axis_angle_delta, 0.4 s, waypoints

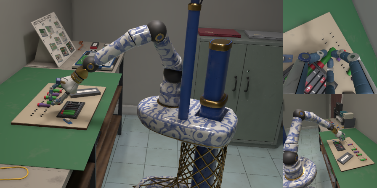R 468 475 78, 60 35 -72, 68 -69 23, 14, tips 0 -16 147, 11 6 144, -14 9 147. Base. Camera -513 1597 712, 40 -84 -37, -89 -45 5

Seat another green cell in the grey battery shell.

position: -4.9 -5.0 -1.5; rotation: 0.93 0.37 0.01 6.2; gripper: 0.0; thumb: 0.0 0.5 -0.2; index: -0.3 -0.2 -0.1; middle: 0.5 -0.7 -0.4
base: 0.0 0.1 0.0
